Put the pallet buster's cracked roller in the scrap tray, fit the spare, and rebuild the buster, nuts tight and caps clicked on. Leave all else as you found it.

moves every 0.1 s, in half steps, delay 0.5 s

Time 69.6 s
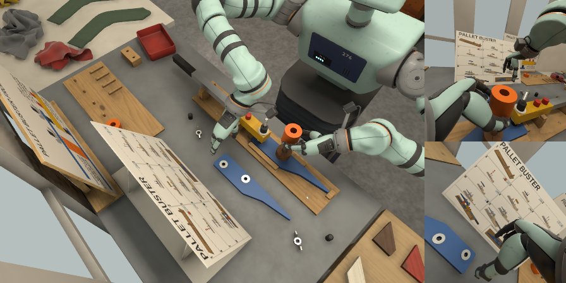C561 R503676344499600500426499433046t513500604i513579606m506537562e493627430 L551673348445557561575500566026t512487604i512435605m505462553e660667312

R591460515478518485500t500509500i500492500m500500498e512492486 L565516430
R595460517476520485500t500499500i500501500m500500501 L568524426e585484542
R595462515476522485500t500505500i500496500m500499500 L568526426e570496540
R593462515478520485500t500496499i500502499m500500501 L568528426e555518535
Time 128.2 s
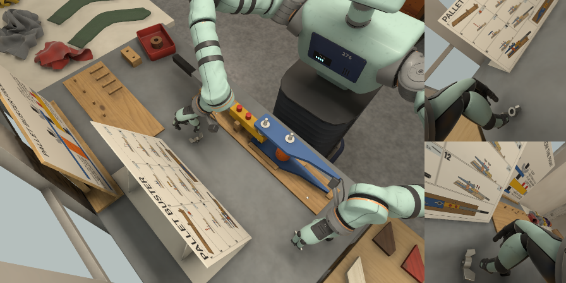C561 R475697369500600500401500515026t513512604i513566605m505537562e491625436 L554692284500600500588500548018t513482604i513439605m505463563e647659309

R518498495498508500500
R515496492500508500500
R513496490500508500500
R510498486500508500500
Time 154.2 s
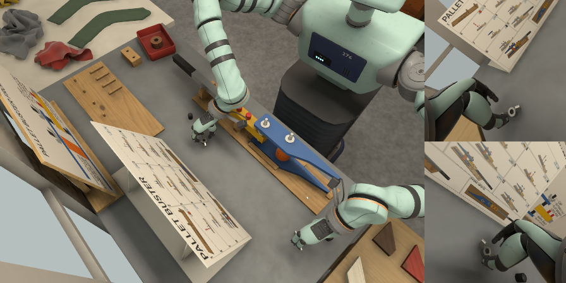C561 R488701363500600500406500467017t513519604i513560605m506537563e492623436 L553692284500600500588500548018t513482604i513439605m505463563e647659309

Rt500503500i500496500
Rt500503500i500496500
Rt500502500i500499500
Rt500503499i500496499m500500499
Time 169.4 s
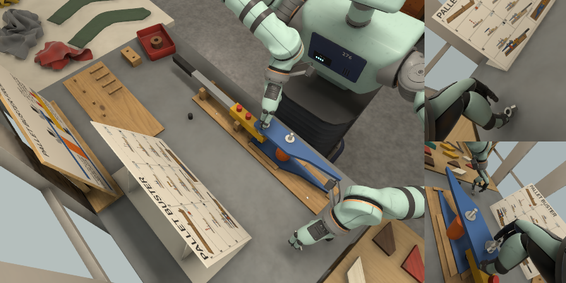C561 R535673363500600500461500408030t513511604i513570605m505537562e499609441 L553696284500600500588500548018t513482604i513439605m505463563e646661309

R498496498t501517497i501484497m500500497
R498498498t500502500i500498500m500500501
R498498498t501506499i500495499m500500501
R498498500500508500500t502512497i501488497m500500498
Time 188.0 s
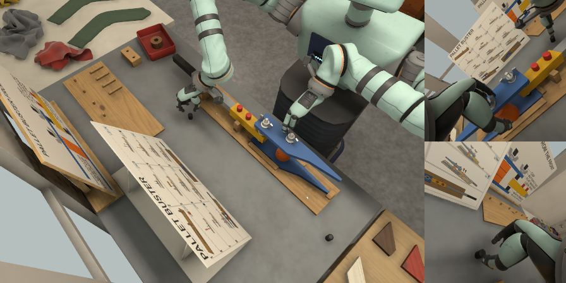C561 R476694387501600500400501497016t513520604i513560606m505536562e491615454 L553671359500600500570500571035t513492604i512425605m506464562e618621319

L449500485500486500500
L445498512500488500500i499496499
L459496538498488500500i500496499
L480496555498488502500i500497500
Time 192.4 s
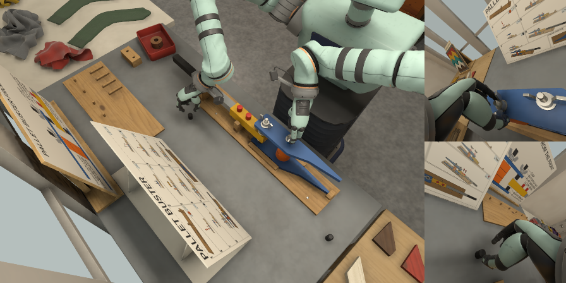C561 R476694387501600500400501497016t513520604i513560606m505536562e491615454 L550672350500600500503500600023t513484604i513435605m506464562e610600338

L500498502500516500500t499496499i501508498m500500497
L500498502500526502500t499504501i500500501
L502498502500536502500t498511503i499493502m500500497e519532463
L502500502500552500500m500499500
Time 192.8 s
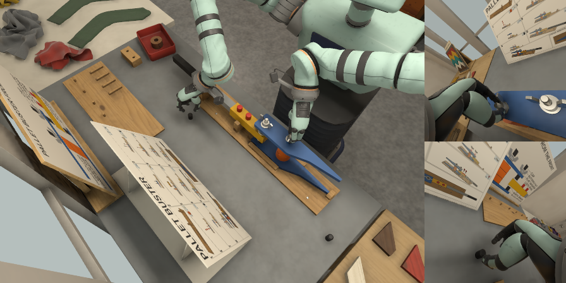C561 R476694387501600500400501497016t513520604i513560606m505536562e491615454 L550672349500600500503500600000t515468601i514447604m506464559e611601337

L502500500500566500500i500495501m500500503
L500500498500572500500m500500504
L500502498500574500500m500500504
L498500498500574500500
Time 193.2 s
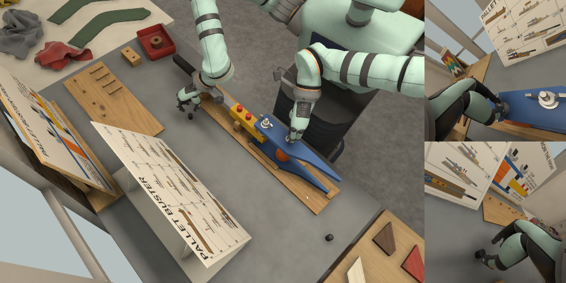C561 R476694387501600500400501497016t513520604i513560606m505536562e491615454 L550672349500600500515500599000t515468602i513449604m506463556e613602334

L498500500502574500500m500500502
L498500500502574500500
L498500500500574500500
L496502501500570500500
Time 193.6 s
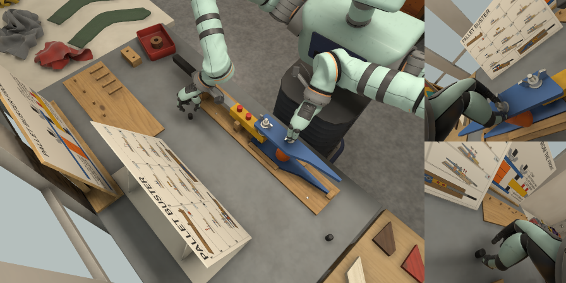C561 R476694387501600500400501497016t513520604i513560606m505536562e491615454 L551671349500600500557500582009t514478605i513448604m506463557e622613323

L496502503500568500500
L496502503500566500500
L495502505500566500500
L495502505500566500500
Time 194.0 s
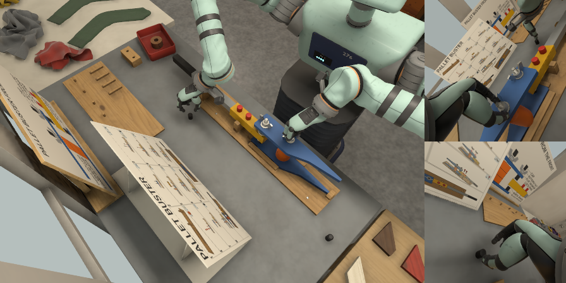C561 R476694386501600500400501497016t513520604i513560606m505536562e491615454 L551671348500600500594500533010t517479605i513448604m506463560e636628313

L495502505502566500500
L495502505502556500500t489496500i499497501m499500501
L495502507500546500500
L495502507500544500500t487501500i500494501
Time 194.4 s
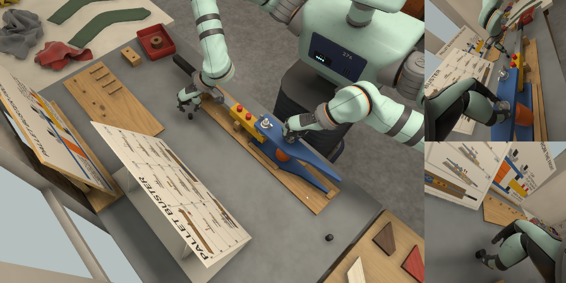C561 R476694386501600500400501497016t513520604i513560606m505536562e491615454 L551671347500600499599500490010t521479605i513448604m506463560e639634311

L495502507500542500500
L497502508500532500500t485497500i500497501
L497502508500522498500
L497502508500518498500
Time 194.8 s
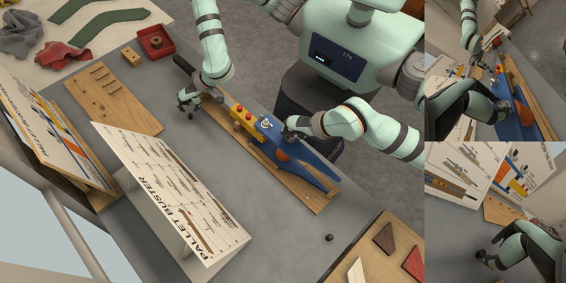C561 R476694386501600500400501497016t513520604i513560606m505536562e491615454 L550671347500600500583500445008t526477604i513450604m505464561e635642310

L497502508500518500500
L499502508500520500500
L499502508500520500500
L497502508500518498500t482502501i500494501
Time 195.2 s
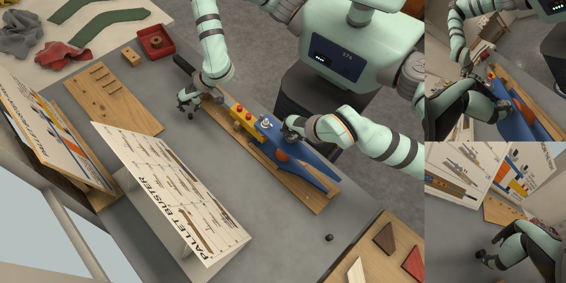C561 R476694386501600500400501497016t513520604i513560606m505536562e491615454 L549671347499600500569501428008t529477604i513450604m505464561e632644310

L497502510498518498500
L499502510498520500500
L499502508500520500500
L499502508500520498500
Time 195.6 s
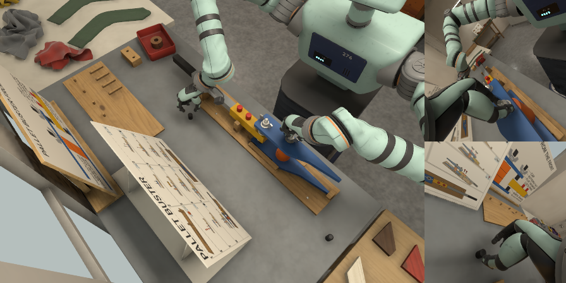C561 R476694386501600500400501497016t513520604i513560606m505536562e491615454 L549671346499600500561501421007t531476604i513450605m505464561e629645310

L499502508500520498500
L497502510500530500500
L497502510500538500500
L499502510500528498500
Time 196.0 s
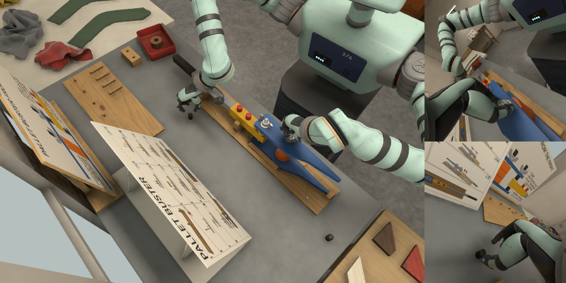C561 R476694386501600500400501497016t513520604i513560606m505536562e491615454 L549671347499600500553500415007t532476603i513450604m505464561e627646310

L499502508
L501502508498510500500
hold
L501502508500508498500
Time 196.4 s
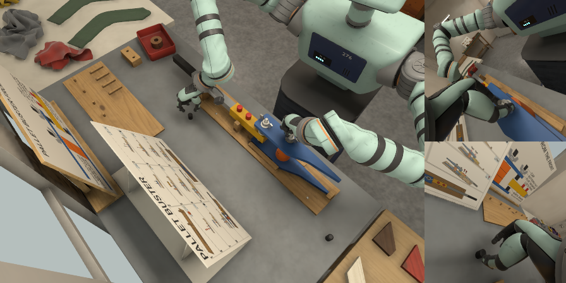C561 R476694386501600500400501497016t513520604i513560606m505536562e491615454 L548671347499600500540501408006t534476603i513451604m505464561e623647311

L500498502500500500500
hold
hold
L499498504
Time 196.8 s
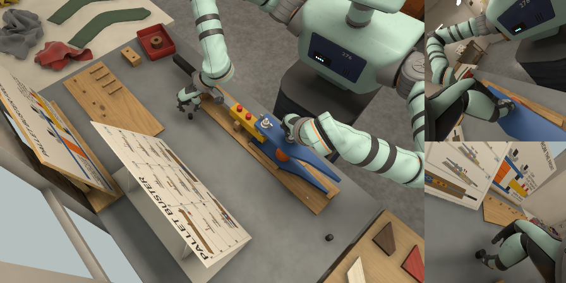C561 R476694387501600500400501497016t513520604i513560606m505536562e491615454 L548671347499600500534500406005t535475602i513451604m505464561e622647311

hold
L499498506500498498500t481504502i500493501
L501498508500486500500t481506502i500491501
L503498510500476500500t481508502i499488501m500500501
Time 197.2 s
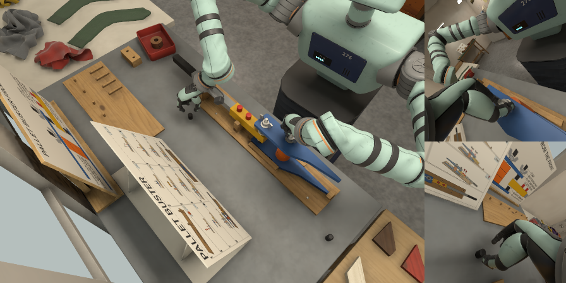C561 R476694387501600500400501497016t513520604i513560606m505536562e491615454 L548671347499600500537501407005t534475602i513450604m505463561e623647311

L504500512500468498500t482508502
L504500514500466498500t482509502i500485502
L504500514500468500500t482508501i500482502
L502494514500476500500t482508500i499480502
L502482514500484498500t482508499i500477502
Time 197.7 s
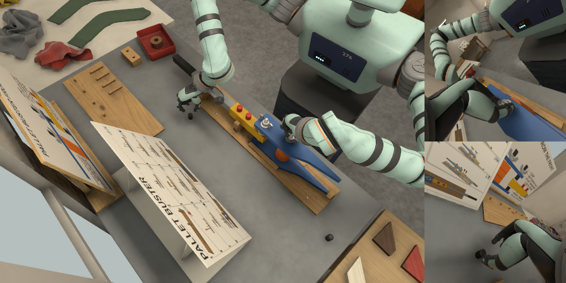C561 R476694386501600500400501497016t513520604i513560606m505536562e491615454 L549671347499600500543501410006t532476603i513450604m505463561e625647311

L500472514500490498500t482507499i500477502
L498466514500492500500t482504498i500477501
L499476510498494500500t496499499i500489500
L500486502t507496501i500506500
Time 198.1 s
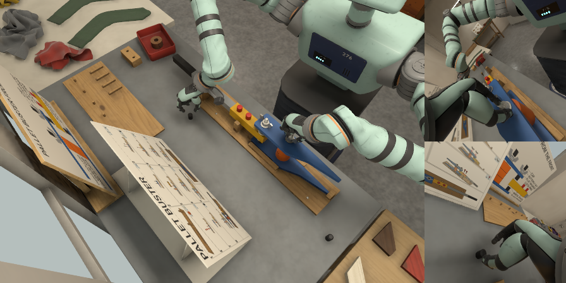C561 R476694386501600500400501497016t513520604i513560606m505536562e491615454 L549671347499600500567501426012t522481604i513449603m505463562e632644310

Lt509496501i500511500
L504498499502500500500t507497501
Li500505500
hold
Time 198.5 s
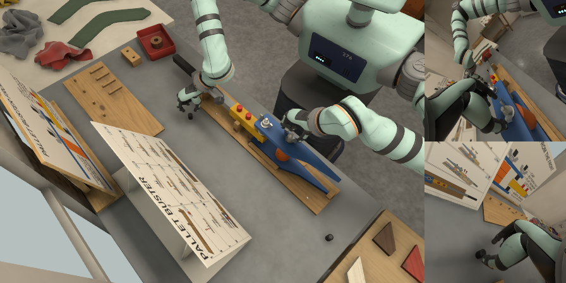C561 R476694387501600500400501497016t513520604i513560606m505536562e491615454 L550667349499600500574500432030t504488604i513428606m505463562e632641310

hold
R502506502 L500498502
R502516502
R502522502
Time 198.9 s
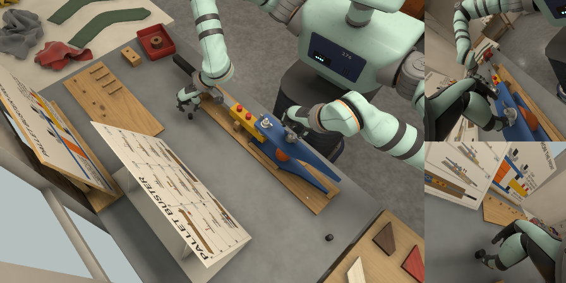C561 R476694387501600500400501497016t513520604i513560606m505536562e491615454 L550665349499600500574500433023t511485604i513435605m505463562e632640310

R502526502
R502522502
R500516502t500502500i500496500
R500508502t500505500i500494500
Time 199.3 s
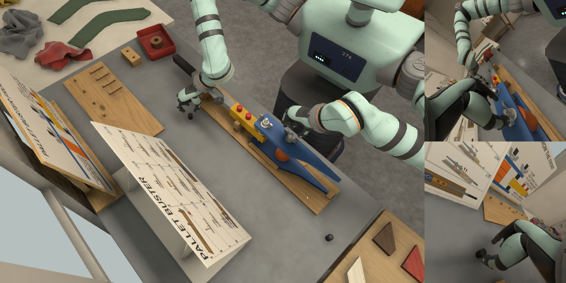C561 R476696387501600500400501497016t513520604i513560606m505536562e490616453 L550665349499600500574500433021t513484605i513437605m505463562e632640310

R502502502i500494500
R502498502t500504500i500494500
Rt500504500i500494500
Ri501494500
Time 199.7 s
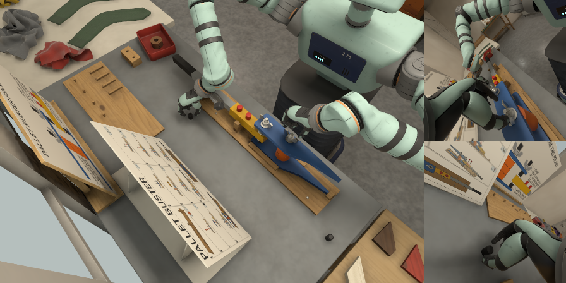C561 R476701387501600500400501497015t513520604i513559606m505536562e489619451 L549665349499600500574500433021t513484605i513437605m505463562e632640310

Rt500500499i500497499
Rt500504499i501494498m500500499
Rt501509497i501491496m500500497
Rt501511497
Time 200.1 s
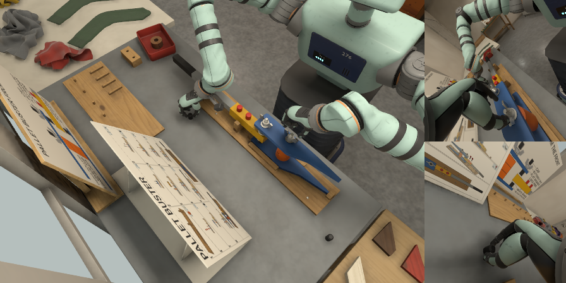C561 R476702387501600500400501497007t513525604i513552606m505536562e489619451 L550665349499600500574500433021t513484605i513437605m505463562e632640310

Ri501492497m500500497
R502496502m500500497 L502494502
R502486502 L502484500
R502472502m500500497 L503474495498498500500i500501500
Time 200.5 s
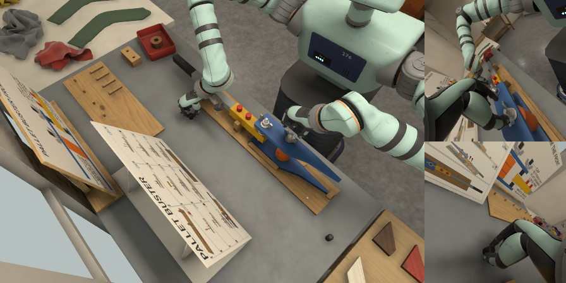C561 R476702387501600500400501497006t513524604i513549605m505537562e489619451 L549665349499600500574500433021t513484605i513437605m505463562e632640310

R500452502 L513468476498492500500
R500432502 L525468450500486500500
R502410502m500500498 L534484426500480500500t500499500
R504396499 L540504411500476500500
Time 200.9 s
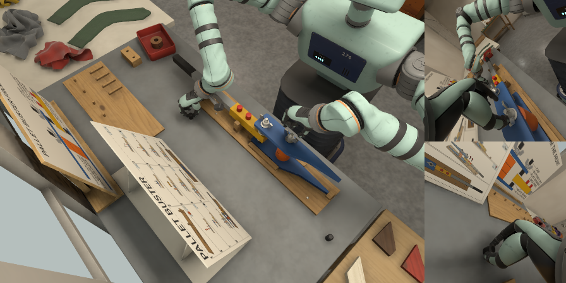C561 R476702387501600500400501497005t513525604i513549605m505537558e489619451 L550665349499600500574500433021t513484605i513437605m505463562e632640310

R513396494 L541510405500474500500t500495499i500505499
R525404490m500501498 L539510406500472500500t500498500i500502500
R536426487500488500500 L539510408500472498500t500494499i500506499
R548446481500476500500 L539510408498474498500t500500501i499500500
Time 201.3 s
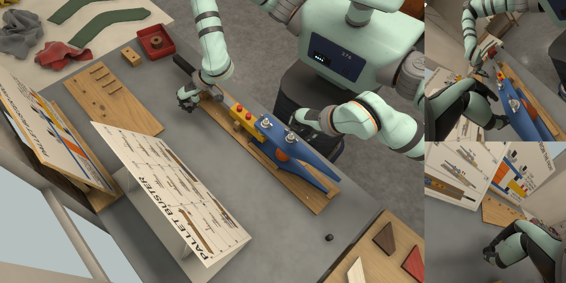C561 R476690387501600500400501497005t513526604i513549605m505537556e491615455 L553659341499600499579500439021t513484605i513438605m505463562e637637311

R557462476500468500500 L539510408498474500500t500501500i500499500e531500506
R568474470500464500500 L540514410498474500500t500501500i500499500e529500506
R576480467500464500500 L538528414498472498500
R580486466500464500500 L533546423500470498500
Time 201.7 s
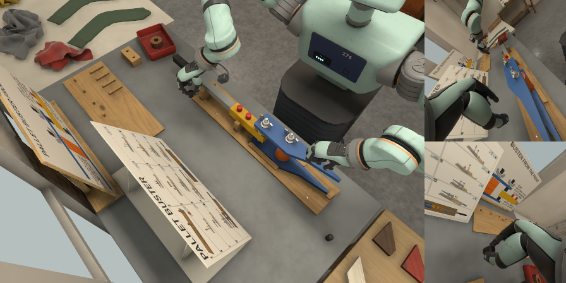C561 R480668385501600500400501496005t513526604i513549605m505537553e496606459 L561661319499600500590501457016t513481604i513440605m505463562e650639311

R582486464500464500500 L522566442500482500500
R584486464500462498500 L515582464498494500500
R582486466500462498500 L508586485
R582488466498464498500 L502580498
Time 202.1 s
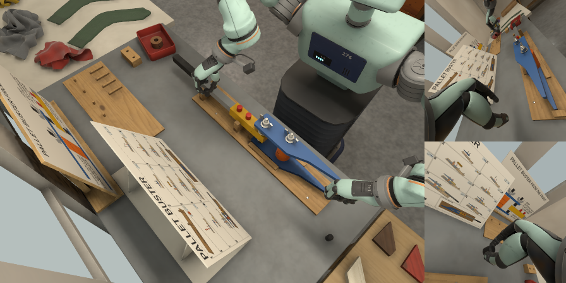C561 R493661379500600500404500471005t513526604i513549605m505538553e499602458 L570665298500600500597500476016t513480604i513441605m505463562e658639312

R582486466498464498500e519492463 L501558504
R578488467500464498500 L501534504
R563502475500470498500 L501512504
R542518484498480498500
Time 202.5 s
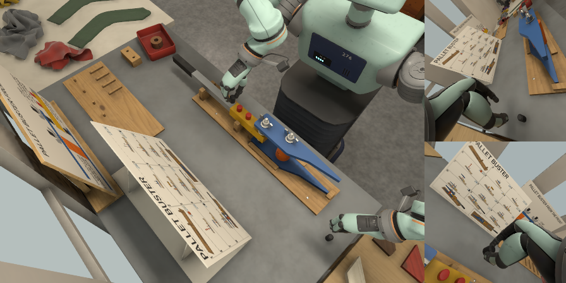C561 R512659370500600501416500445005t513526604i513549605m505538553e503599452 L575682286500600500599500487015t513480604i513441605m505463562e663644312

R521524493498490498500
R506524499
R500514502
hold
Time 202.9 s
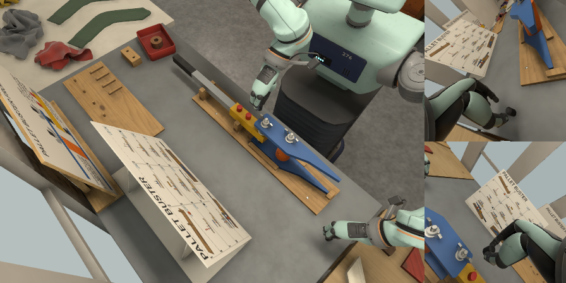C561 R530657361500600501435500424005t513526604i513549605m505538553e508598443 L575694286500600500599500487015t513480604i513441605m505463562e664650312

hold
hold
Rt502510498
hold
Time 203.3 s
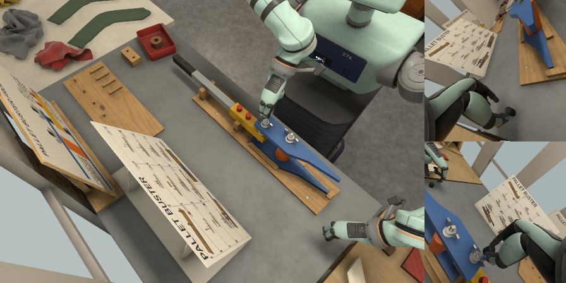C561 R533662360500600500439500421005t513526604i513549605m505538553e507599440 L575694286500600500599500487015t513480604i513441605m505463562e664650312

R499498504 L497496505
hold
hold
hold
R501502504502500498500
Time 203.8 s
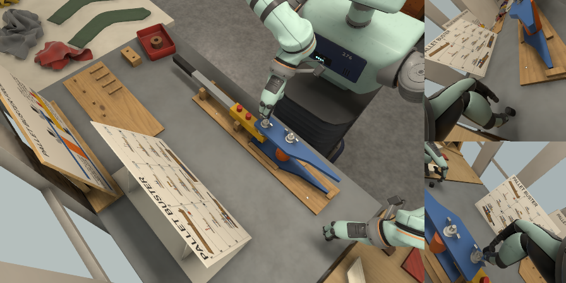C561 R533662360500600500439500421005t513526604i513549605m505538553e507599440 L575694286500600500599500487015t513480604i513441605m505463562e664650312

R501508506503500495500
R501510506503500495500
R501508506501500496500
R501506504
R501506504
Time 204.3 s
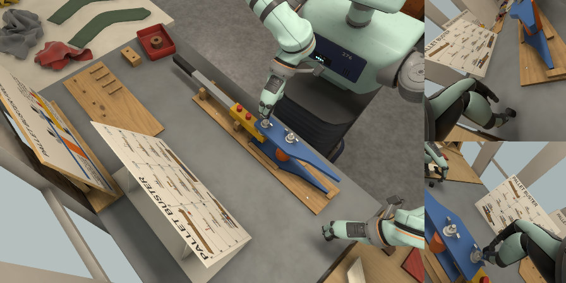C561 R533662360500600500439500421005t513526604i513549605m505538553e507599440 L574694287500600500599500487015t513480604i513441605m505463562e663650312

R501506504
R500504502
hold
hold
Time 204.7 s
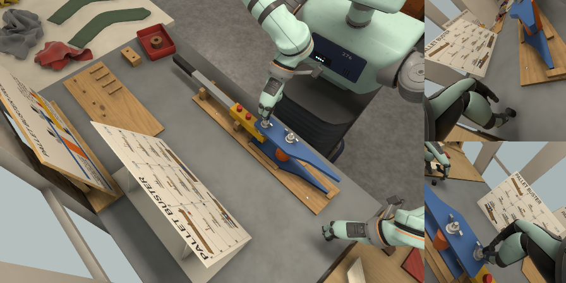C561 R533665361504600502439504421005t513526604i513549605m505538553e506601440 L574694286500600500599500487015t513480604i513441605m505463562e663650312

hold
R501500504t501515495i502486495
R501502504t502521492i503481492
R500504502i504480492
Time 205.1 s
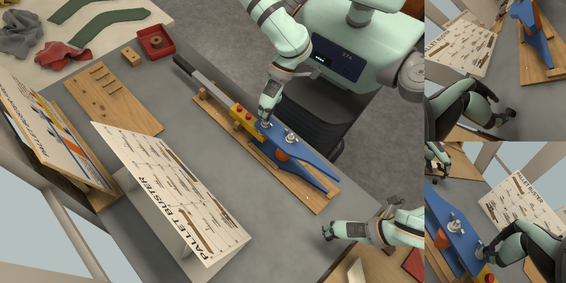C561 R533667361504600502439504421005t513526604i513550605m505538553e505602439 L574694286500600500599500487015t513480604i513441605m505463562e663650312

R500504502i502479491
R501504504t506520492i499479490
R499508504i504479491
R499510504
R499510504
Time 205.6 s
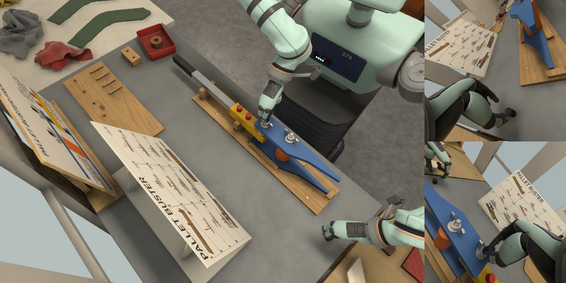C561 R533667361504600502439504421004t513527604i515550605m505538553e505602439 L574694287500600500599500487015t513480604i513441605m505463562e663650312

hold
hold
R499504504
R499498504
